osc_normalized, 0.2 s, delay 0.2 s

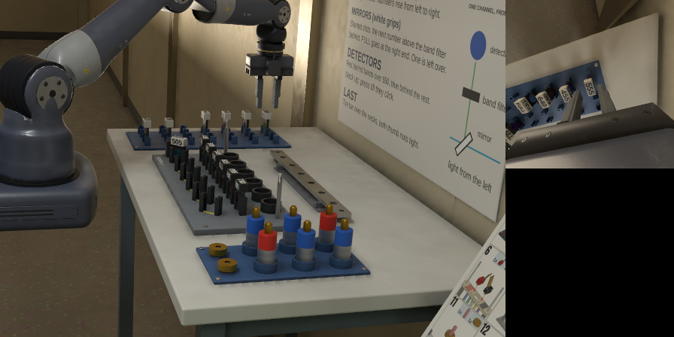R 624 324 86, 0 0 -100, 100 0 0, 31. Base. Camera 37 -1519 505, 28 91 -29, 96 -27 6

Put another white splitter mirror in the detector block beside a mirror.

[-0.001, 0.001, -0.025, -0.003, -0.006, 0.000, 0.44, 0.000, 0.000, 0.000]
